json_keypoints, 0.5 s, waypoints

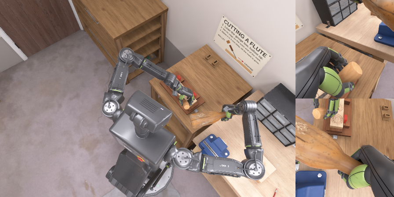R 409 -300 1071, -41 -16 -90, 63 67 -40, 0, tips 14 46 120, 22 47 124, 4 44 123, -12 47 122, -27 46 109. L 408 -59 981, -29 -28 -91, -62 78 -4, 32, tips 15 -20 125, 23 -67 126, 3 -66 125, -12 -63 121, -27 -62 109. Base. Camera -173 -203 2278, 33 26 -91, 59 -81 -2
{"right": {"points": [458.0, -280.8, 1178.9, 402.9, -306.5, 1075.0, 415.4, -293.2, 1067.0], "thumb": [14.3, 46.0, 120.3], "index": [21.5, 46.7, 124.2], "middle": [4.3, 43.8, 123.2], "ring": [-12.2, 46.6, 121.9], "little": [-27.3, 46.4, 108.6]}, "left": {"points": [442.8, -25.5, 1091.0, 391.8, -38.9, 980.2, 424.2, -79.6, 982.4], "thumb": [15.3, -19.9, 124.6], "index": [22.5, -67.4, 126.1], "middle": [3.3, -66.4, 124.9], "ring": [-12.3, -62.6, 120.8], "little": [-27.2, -62.4, 109.3]}, "base": [0.0, 0.0, 0.000]}

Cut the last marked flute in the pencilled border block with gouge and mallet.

{"right": {"points": [485.3, -251.2, 1144.2, 434.8, -267.4, 1036.1, 450.4, -257.0, 1029.1], "thumb": [25.5, 78.7, 100.3], "index": [16.6, 10.4, 97.9], "middle": [5.5, 34.1, 116.9], "little": [-27.2, 46.3, 108.6]}, "left": {"points": [441.9, -25.8, 1091.3, 395.6, -45.0, 980.7, 418.6, -73.9, 982.3], "thumb": [18.9, -60.2, 110.1], "index": [19.7, -44.4, 118.2], "middle": [4.0, -57.2, 121.6], "ring": [-11.8, -57.4, 119.2], "little": [-27.2, -62.9, 109.3]}, "base": [0.2, 0.1, 0.000]}
